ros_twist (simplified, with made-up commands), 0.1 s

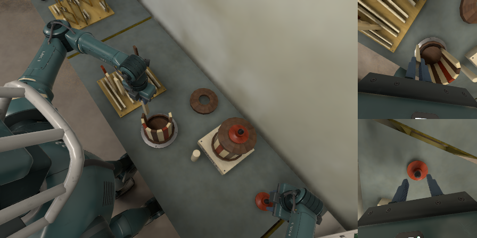R 548 -392 74, 0 0 -100, -84 -54 0, 47. L 365 201 175, 0 1 -100, 42 -91 -1, 9. Base. Camera 256 -169 871, 24 30 -93, 81 -58 2

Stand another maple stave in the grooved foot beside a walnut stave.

right_twist: {linear: {x: 0.000, y: 0.000, z: 0.000}, angular: {x: 0.00, y: 0.00, z: 0.00}}
right_gripper: {position: 0.047}
left_twist: {linear: {x: -0.038, y: -0.072, z: -0.014}, angular: {x: 0.00, y: 0.00, z: 0.00}}
left_gripper: {position: 0.000}
cmd_vel: {linear: {x: 0.000, y: 0.000}, angular: {z: 0.00}}
